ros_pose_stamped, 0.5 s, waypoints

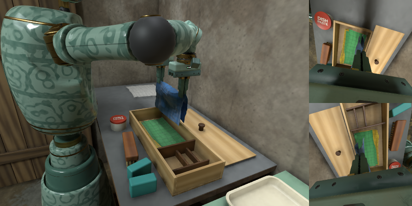R 440 -314 1035, 0 0 -100, -100 -1 0, 3. L 439 -119 1036, 0 0 -100, 100 3 0, 3. Base. Camera 80 -848 1263, 38 84 -39, 91 -40 3
right_pose: {position: {x: 0.4396, y: -0.3144, z: 1.0354}, orientation: {x: -0.711, y: 0.703, z: -0.001, w: 0.001}}
right_gripper: {position: 0.0025}
left_pose: {position: {x: 0.4390, y: -0.1186, z: 1.0358}, orientation: {x: 0.698, y: 0.716, z: -0.001, w: 0.002}}
left_gripper: {position: 0.0026}
base: {forward: 0.0000, left: 0.0000, turn_left: 0.000}

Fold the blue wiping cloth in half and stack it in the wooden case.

right_pose: {position: {x: 0.4405, y: -0.3187, z: 1.0204}, orientation: {x: -0.711, y: 0.703, z: -0.001, w: 0.001}}
right_gripper: {position: 0.0051}
left_pose: {position: {x: 0.4412, y: -0.1230, z: 1.0219}, orientation: {x: 0.698, y: 0.716, z: -0.001, w: 0.002}}
left_gripper: {position: 0.0052}
